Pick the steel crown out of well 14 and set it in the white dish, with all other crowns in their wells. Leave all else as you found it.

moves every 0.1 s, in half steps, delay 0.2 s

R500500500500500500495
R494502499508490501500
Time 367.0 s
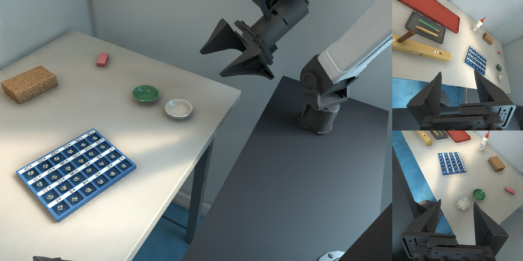C544 R512585385432564463458508590075 L466586277450563560526445579075

R486504499520474502492
R474506493534452506500
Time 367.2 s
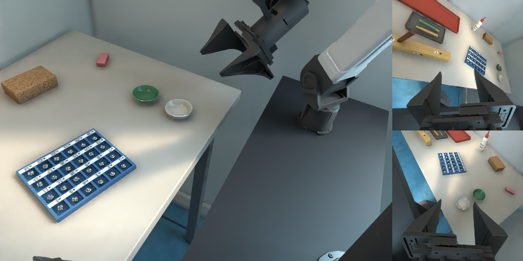C544 R512585385432564463458508590070 L466586277450563560525445579075

R458510490549430509495
R444512489565412516500
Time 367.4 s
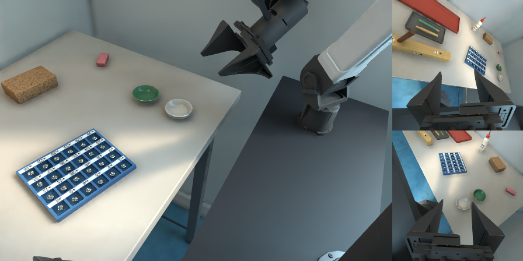C544 R512585385433564461455507589065 L466586277450563560525445579075

R438518484573400523495
R435524478578392529500
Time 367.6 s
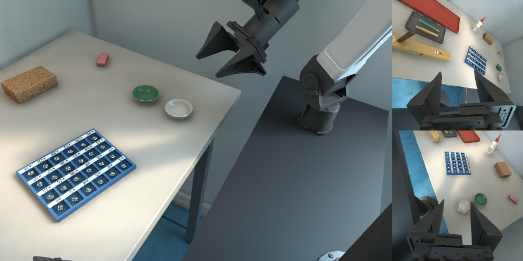C544 R509585383438566457443501582060 L466586277450563560525445579075

R434528474578388532495
R433530472579388536500
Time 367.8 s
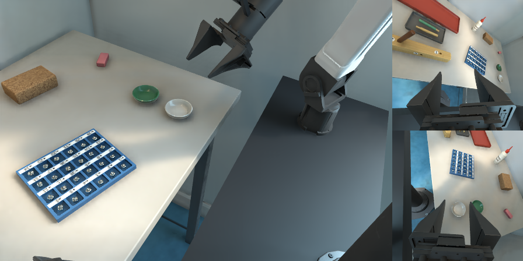C544 R505586382445569453427488568055 L466586277450563560525445579075

R432530471577386540496
R432528471575386542500
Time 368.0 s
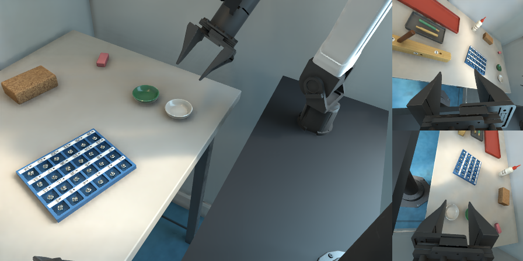C544 R501587379452573451415475546050 L466586277450563560525445579075

R435530471572388544495
R433532472571388545500
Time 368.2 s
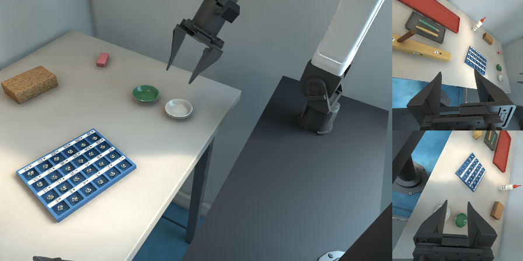C544 R496588376457576451410462520046 L466586277450563560525445579075

R433534472569390547495
R432534473568390545500
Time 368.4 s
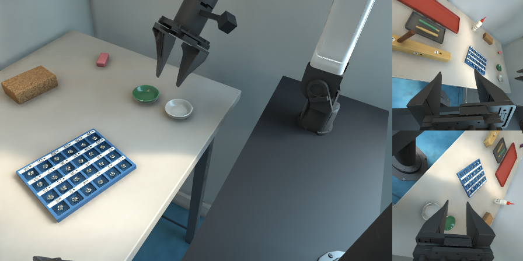C544 R492589373462579452412453493041 L466586277450563560525445579075

R430534475566390546495
R430532477564392546500
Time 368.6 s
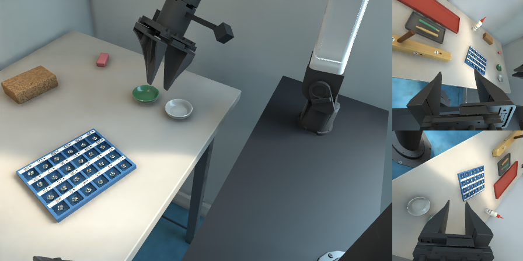C544 R488591370465582454421448467036 L466586277450563560525445579075

R428532479564392546495
R429534480561392543500
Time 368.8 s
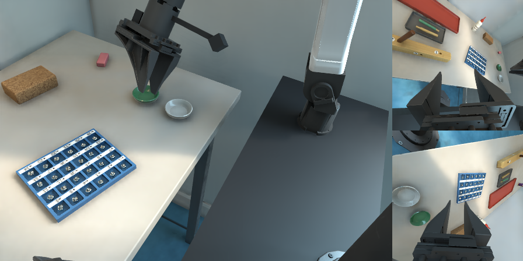C544 R484592367468584457437447444031 L466586277450563560525445579075

R428536479560394541495
R428538479559394540500
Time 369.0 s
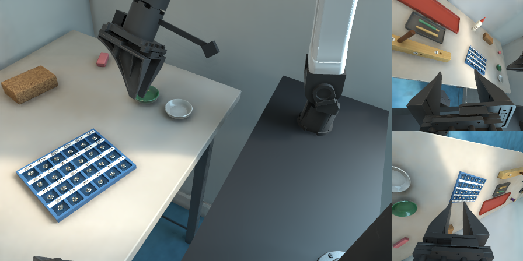C544 R479594365469586460456449426026 L466586277450563560525445579075

R428540479559394540495
R428542479557396538500
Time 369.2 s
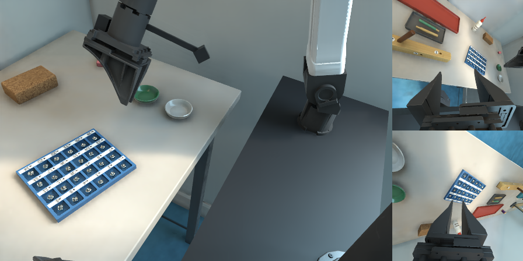C544 R475595362470588463478456413021 L466586277450563560525445579075

R427542477556396537495
R425544478555398532500
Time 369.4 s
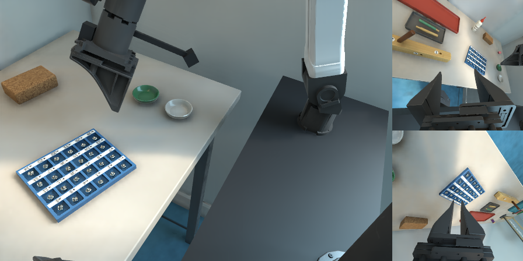C544 R472598360471589466501465406016 L466586277450563560525445579075

R425546478555398530500
R429548480550406526500
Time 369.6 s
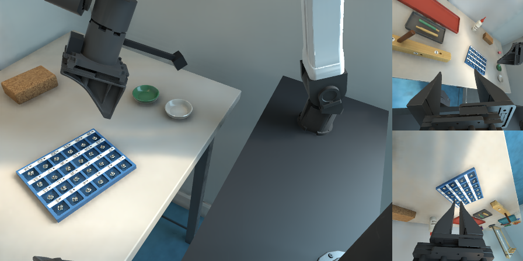C544 R468600357471591469523475406011 L466586277450563560525445579075

R436552485545418520500
R448550491535434515500
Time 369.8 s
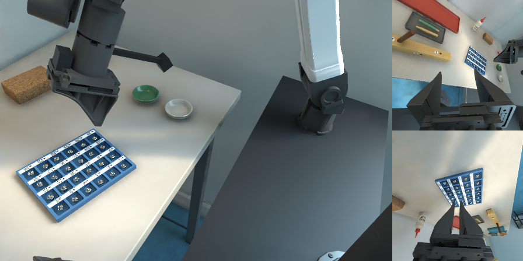C544 R464603355472592473544487411011 L466586277450563560525445579075

R458546496529452510500
R467536498521468506500
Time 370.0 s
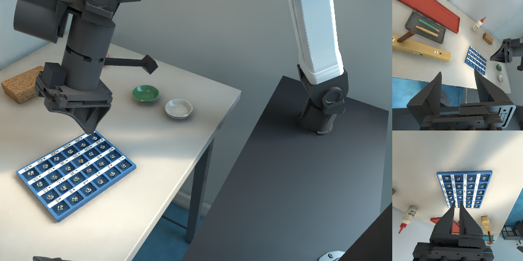C544 R461606353473593476559496420011 L466586277450563560525445579075

R474526500
hold
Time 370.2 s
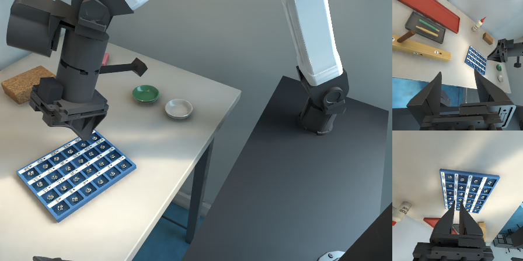C544 R459609353475594478568501426011 L466586277450563560525445579075

R480510498
R483506498504494505500
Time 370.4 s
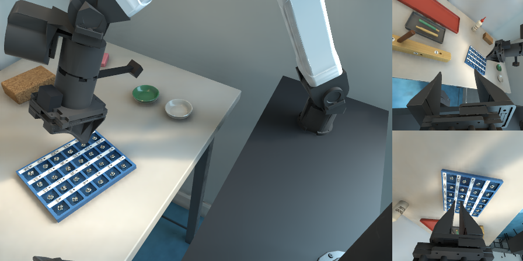C544 R459611353475595480571503429011 L466586277450563560525445579075

hold
R485506497
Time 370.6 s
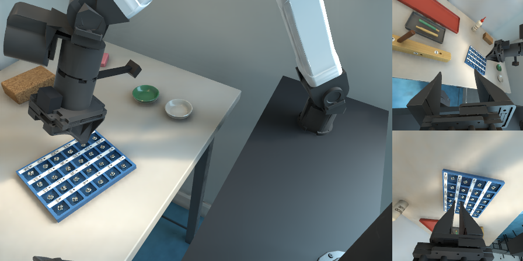C544 R458611353475595480571504430011 L466586277450563560525445579075

hold
hold
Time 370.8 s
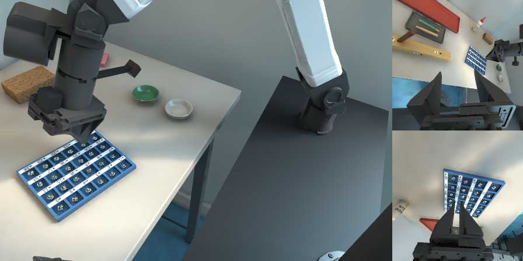C544 R458611353475595481572505430011 L466586277450563560525445579075

R497518505501508494500
R507530512500518487500
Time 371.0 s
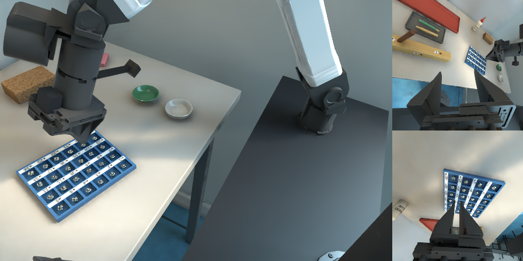C544 R458611353475595480572505431011 L466586277450563560525445579075

R513542513499524483500
R520550512499528480500
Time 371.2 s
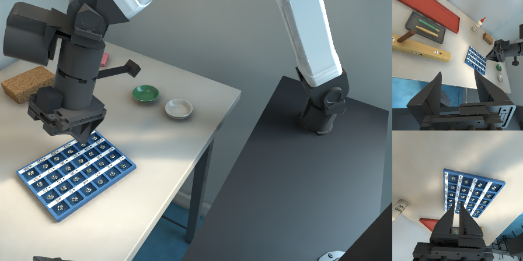C544 R458611353475595481572505431011 L466586277450563560525445579075

R520546509498524481500
R516536510
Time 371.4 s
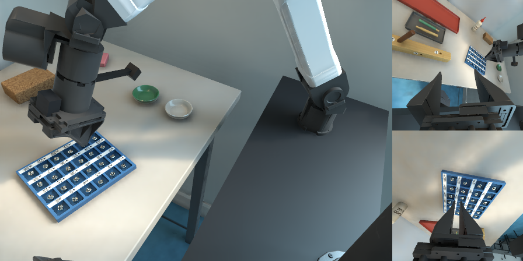C544 R458613354477595481569503428011 L466586277450563560525445579075

R510524510500514490500
hold
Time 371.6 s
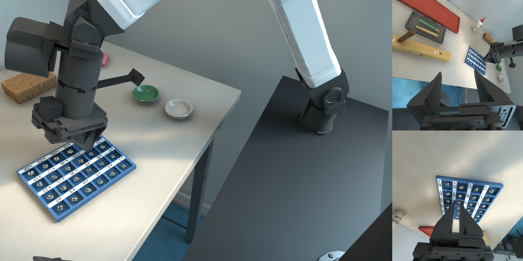C544 R460616354480596482566499425011 L466586277450563560525445579075

hold
hold
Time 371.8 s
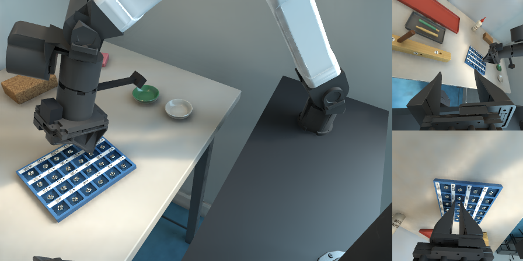C544 R460617354480596482564498423011 L466586277450563560525445579075

R506516501498504494500
R507518496495502491500
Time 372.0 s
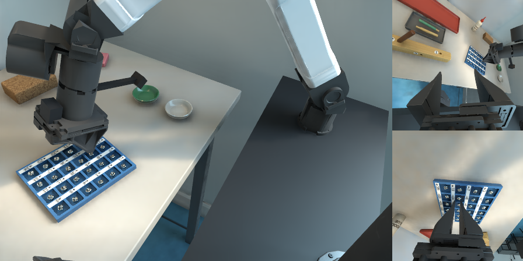C544 R460617354480596482563498423011 L466586277450563560525445579075

R507518496494502492500
R507518496
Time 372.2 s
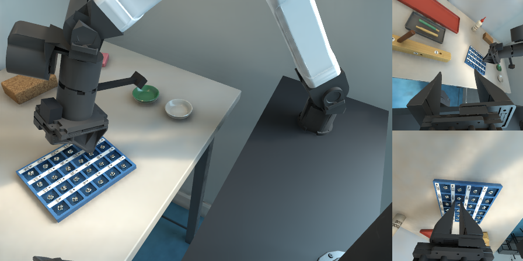C544 R460617354481596482563498423011 L466586277450563560525445579075

hold
hold
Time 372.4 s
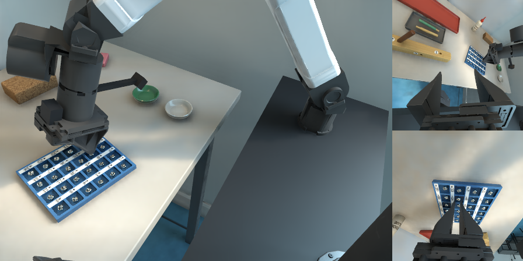C544 R461618354482596481563497423011 L466586277450563560525445579075

hold
hold
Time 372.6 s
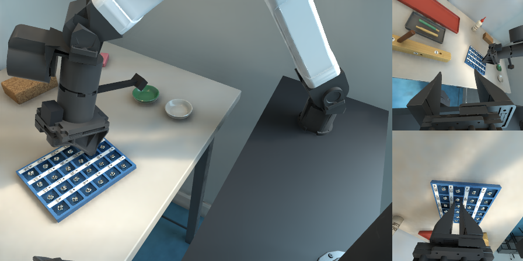C544 R461618353482596480563496423011 L466586277450563560525445579075

R503514503498504494500
R504518505
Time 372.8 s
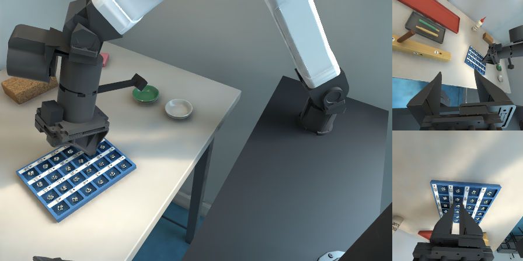C544 R461618353482596480563496423011 L466586277450563560525445579075

R507524505498504491500
R508530506
